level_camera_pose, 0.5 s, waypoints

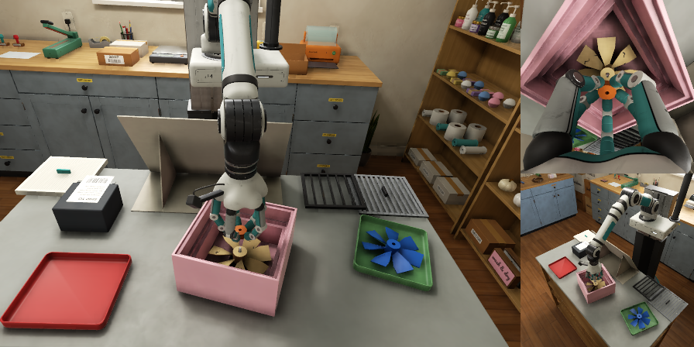R -20 485 498, 0 100 0, 32 0 95, 25, tips 0 -21 145, 19 -7 146, 12 17 146, -12 17 146, -20 -6 146. Base. Camera 599, 3 56 83, 100 -5 0
R495621374500600500532500595025t500500500i500500500m500500500r500500500l500500500 B500500500

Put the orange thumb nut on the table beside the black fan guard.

R510606384500600500532500595010t500503499i495502498m496494497r503494498l506504497
